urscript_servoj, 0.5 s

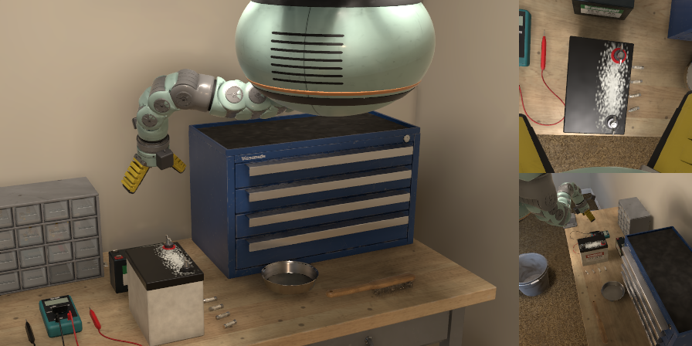R joints -89 16 -21 13 -49 -34 50, 132 436 1259, 32 19 -93, 84 -52 18, 87. Torso joints 1028. Camera -1219 -326 1754, 89 34 -30, 35 -93 0
servoj([-1.5594, 0.2772, -0.3580, 0.2182, -0.8606, -0.5870, 0.8782])
rq_move(1)
set_torso([1.028])

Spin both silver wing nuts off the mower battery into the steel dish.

servoj([-1.4759, 0.2205, -0.4688, 0.2921, -0.9496, -0.6370, 0.7974])
set_torso([1.030])
